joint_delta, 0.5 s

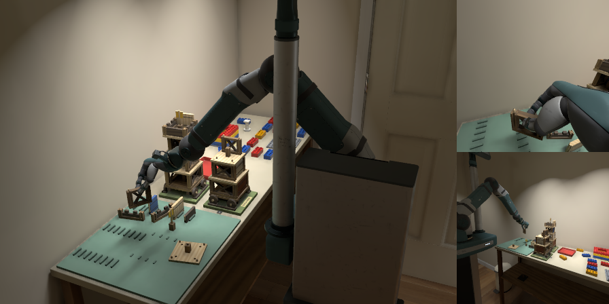R joints -91 36 103 -11 51, 15 667 195, -47 38 -79, 61 79 2, 1, tips 15 35 124, 16 57 126, 7 45 63. Torso joints 676. Base. Camera -1000 -155 931, 80 40 -44, 43 -90 -3

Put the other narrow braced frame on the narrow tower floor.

R501501499500500499t502509498i501491497m500500500 B351517365
